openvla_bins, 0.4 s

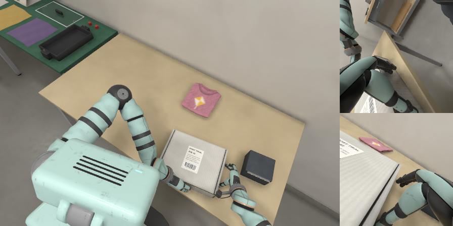R 247 286 911, -27 23 94, 43 -84 33, 81, tips 13 -10 103, 18 88 105, 3 89 105. L 32 313 875, 7 34 94, -88 -42 21, 81, tips 13 10 103, 18 -89 104, 3 -90 105. Base. Camera 1745, 5 -55 -84

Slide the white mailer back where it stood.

122 122 131 128 131 133 255 128 128 128 128 128 128 128 128 128 124 118 134 128 131 132 255 128 128 128 128 128 128 128 128 128 128 128 128
